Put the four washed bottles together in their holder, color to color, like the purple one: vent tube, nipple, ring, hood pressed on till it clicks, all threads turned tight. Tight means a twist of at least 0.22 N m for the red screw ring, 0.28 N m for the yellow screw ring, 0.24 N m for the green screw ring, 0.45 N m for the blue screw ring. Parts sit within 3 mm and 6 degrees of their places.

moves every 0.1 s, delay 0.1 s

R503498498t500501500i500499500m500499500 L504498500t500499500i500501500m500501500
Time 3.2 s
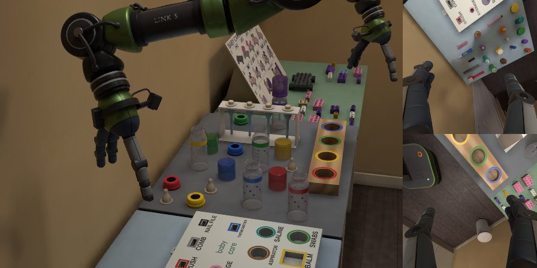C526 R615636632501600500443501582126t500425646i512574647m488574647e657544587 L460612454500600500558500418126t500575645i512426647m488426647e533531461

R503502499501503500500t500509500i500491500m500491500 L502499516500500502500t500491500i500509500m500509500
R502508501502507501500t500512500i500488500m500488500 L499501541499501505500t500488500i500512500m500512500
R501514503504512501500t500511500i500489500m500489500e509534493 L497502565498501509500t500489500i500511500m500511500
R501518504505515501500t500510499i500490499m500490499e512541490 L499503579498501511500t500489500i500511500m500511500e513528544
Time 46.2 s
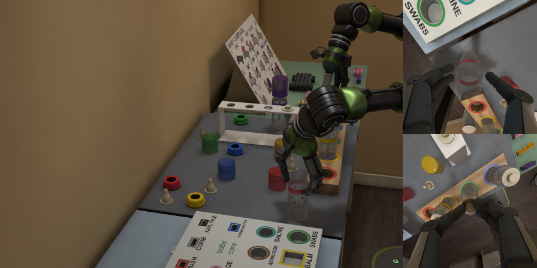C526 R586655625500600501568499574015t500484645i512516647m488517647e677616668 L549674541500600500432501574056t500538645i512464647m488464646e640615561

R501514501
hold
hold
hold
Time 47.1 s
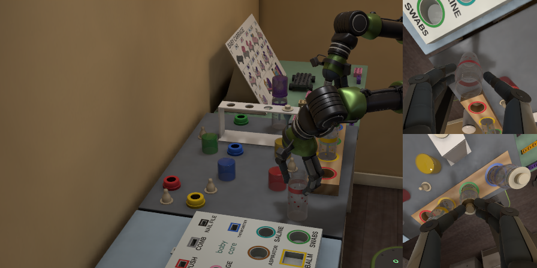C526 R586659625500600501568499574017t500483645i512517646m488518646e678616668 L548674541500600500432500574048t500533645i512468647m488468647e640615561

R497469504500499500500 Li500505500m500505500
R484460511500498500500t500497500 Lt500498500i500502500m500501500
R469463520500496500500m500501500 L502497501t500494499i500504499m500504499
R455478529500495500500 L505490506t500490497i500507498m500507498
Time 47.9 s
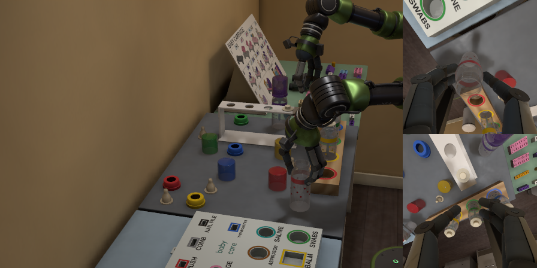C526 R566649637500600501561499579032t500475646i512524647m488524647e661613666 L552668545500600499432500574042t500530645i512471647m488471646e643616562

R470529522500496500500 L533475549t500490498
R484524512 L534480551
R493516505500499501500 L534485552501500500500
L534488552
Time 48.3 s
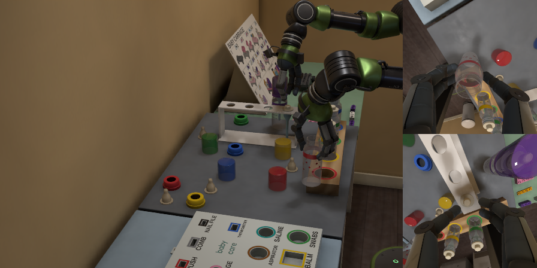C526 R556658643501600500558499582032t500475646i512524647m488524647e651610667 L561660561500600499432501574042t500530645i512471647m488471646e656616566

R501503501 L533492551
L527500541
L519509530
R501500500 L511513516
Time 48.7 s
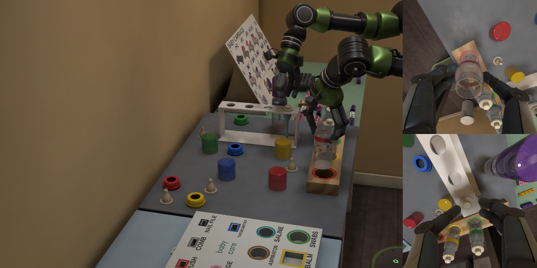C526 R555659644500600500558500581032t500475646i512524647m488524647e651610667 L571658577500600499432500574042t500530645i512471647m488471646e668614566

L505511507
L502506502
L501503500
hold
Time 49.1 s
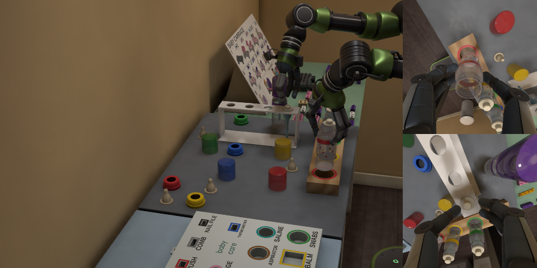C526 R555659643500600500558500581032t500475646i512524647m488524647e651610667 L573662580500600500432500574042t500530645i512471647m488471646e671614565

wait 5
R500499500 L501500500
hold
hold
hold
R501502496 L500502497
R502506493 L500506494499500500500
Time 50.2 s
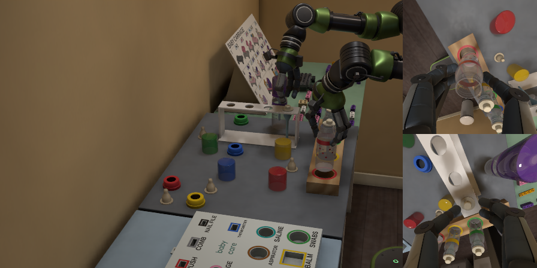C526 R555659643500600500558500581032t500475646i512524647m488524647e651610667 L573662580500600500432500574042t500530645i512471647m488471646e671614565

R502514492 L499516493
R502519495 L500523495
R501517498 L501525497499500500500
L501520499
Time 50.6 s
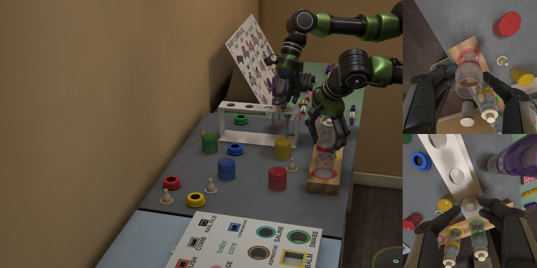C526 R555664641500600500558500581032t500475646i512524647m488524647e651610666 L572667578500600499432501574042t500530645i512471647m488471646e670614565

R501503500 L501512500
L501506500
hold
hold
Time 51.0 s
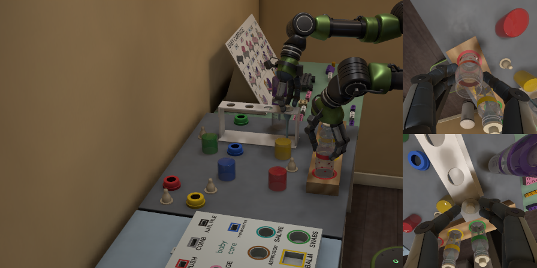C526 R555665641500600500558500581032t500475646i512524647m488524647e651610666 L572672577500600499432501574042t500530645i512471647m488471646e670614565

hold
R502499500t500506500i500495500m500495500 L501498500t500495499i500505499m500505499
L501497500t500499500i500500501m500500501
Ri500495500m500495500 Lt500501500i500498500m500498500
R502499500t500506500i500495500m500495500 L501495500t500503500i500497500m500497500
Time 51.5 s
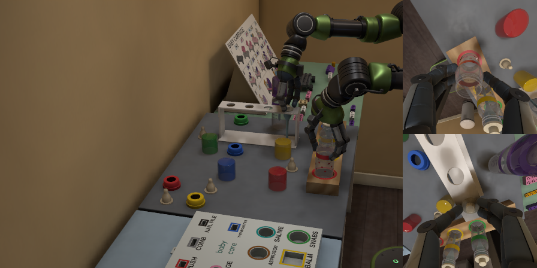C526 R555665641500600500558500581023t500480646i512520647m488520647e651610666 L572671577500600499432501574044t500531645i512470647m488470647e670614565

Rt500506500i500495500m500495500 L501483500t500504500i500497499m500497499
Rt500506500i500495500m500495500 L501467499t500506500i500495500m500495500
Rt500501500i500499500m500499500 L498450494t500504500m500496500
Rt500505498i500496499m500497499 L495442487i500497500
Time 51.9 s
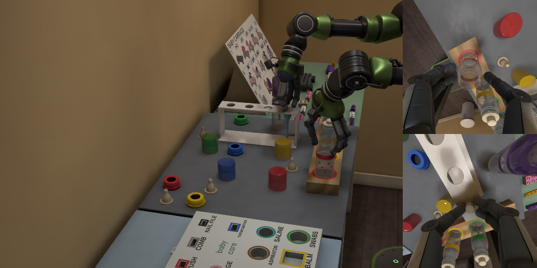C526 R556665641500600500558500581016t500484646i512517647m488517647e652610666 L572665577500600499432501574053t500536645i512466647m488466647e670614565

Rt500509496i500493497m500494497 L489444474
R501497500t500512495i500491496m500491497 L483452462
R501480500 L478467450t500501501
R501460500m500491497 L475480442500500500500
